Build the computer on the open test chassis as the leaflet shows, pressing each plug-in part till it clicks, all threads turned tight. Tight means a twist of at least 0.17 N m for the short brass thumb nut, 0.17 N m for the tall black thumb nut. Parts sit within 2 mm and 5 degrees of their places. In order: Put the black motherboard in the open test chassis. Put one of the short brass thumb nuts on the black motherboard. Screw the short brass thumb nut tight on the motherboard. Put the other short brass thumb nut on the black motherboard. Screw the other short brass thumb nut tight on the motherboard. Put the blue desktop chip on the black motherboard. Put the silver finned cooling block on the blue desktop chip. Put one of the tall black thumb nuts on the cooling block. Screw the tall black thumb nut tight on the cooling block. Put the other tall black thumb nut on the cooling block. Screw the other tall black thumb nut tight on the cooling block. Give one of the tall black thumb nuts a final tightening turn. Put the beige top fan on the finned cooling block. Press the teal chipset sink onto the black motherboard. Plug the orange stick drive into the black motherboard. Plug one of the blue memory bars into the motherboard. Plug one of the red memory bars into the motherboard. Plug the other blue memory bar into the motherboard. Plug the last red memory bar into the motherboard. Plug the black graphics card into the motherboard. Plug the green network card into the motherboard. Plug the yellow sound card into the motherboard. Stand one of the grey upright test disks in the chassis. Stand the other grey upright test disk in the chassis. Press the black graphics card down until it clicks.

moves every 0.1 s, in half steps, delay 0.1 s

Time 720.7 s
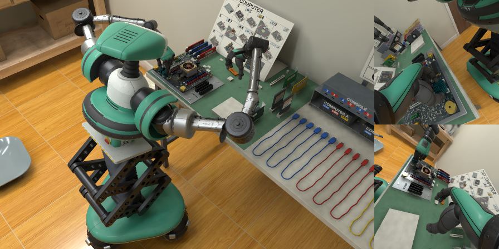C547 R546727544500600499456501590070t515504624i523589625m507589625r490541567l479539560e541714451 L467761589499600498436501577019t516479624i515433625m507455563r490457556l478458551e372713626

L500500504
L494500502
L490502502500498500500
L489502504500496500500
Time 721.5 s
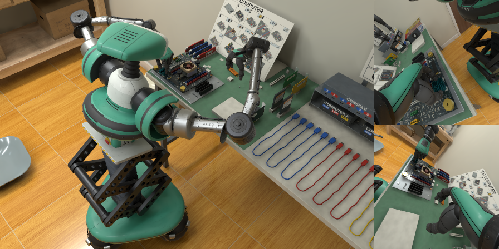C547 R547727544500600499456501590070t515504624i523589625m507589625r490541567l479539560e541714451 L465761590500600498434502576016t514473624i514427626m507455563r490457556l478458551e369715625

L502502493
L503502497
L502502499
L500502500
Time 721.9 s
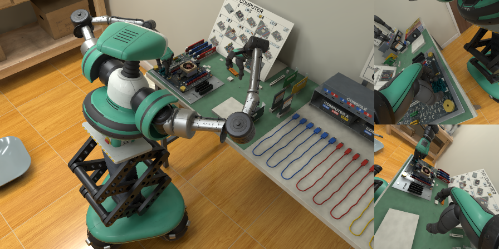C547 R546727544500600499456501590070t515504624i523589625m507589625r490541567l479539560e541714451 L466761590499600498434501575018t514475624i514430625m507455563r490457556l478458551e370714625

hold
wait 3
L497502499500502500500
L497502499499508498500
L499502498499512498500
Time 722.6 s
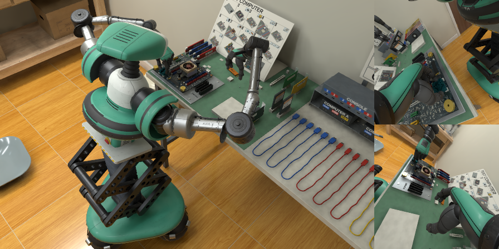C547 R546727544500600499456501590070t515504624i523589625m507589625r490541567l479539560e541714451 L466761590500600497437502578018t515475624i514430625m507455563r490457556l478458551e370714625

L499502498500514500500
L499502498500514500500
L499500496500516500500
L497500497500516500500t500484496
